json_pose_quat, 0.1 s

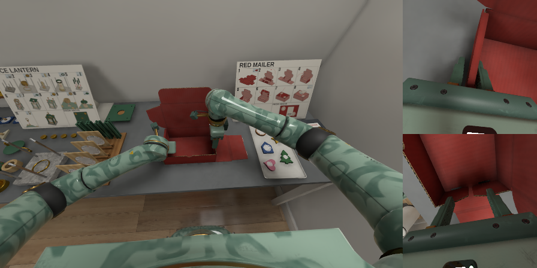R 490 -76 83, 1 1 -100, 100 -1 1, 65. L 496 148 26, 55 8 -83, 2 -100 -8, 22. Base. Head -3 53. Camera 154 -4 571, 60 -3 -80, -5 -100 0
{"right": {"position": [0.490, -0.076, 0.083], "rotation": [0.002, 0.709, 0.705, 0.008], "gripper": 0.065}, "left": {"position": [0.496, 0.148, 0.026], "rotation": [0.041, -0.957, 0.000, -0.287], "gripper": 0.022}, "base": [0.000, 0.000, 0.000], "head": [-0.052, 0.930]}

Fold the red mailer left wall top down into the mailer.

{"right": {"position": [0.490, -0.077, 0.074], "rotation": [0.000, 0.709, 0.705, 0.004], "gripper": 0.066}, "left": {"position": [0.499, 0.150, 0.014], "rotation": [0.046, -0.953, -0.004, -0.299], "gripper": 0.000}, "base": [0.000, 0.000, -0.001]}
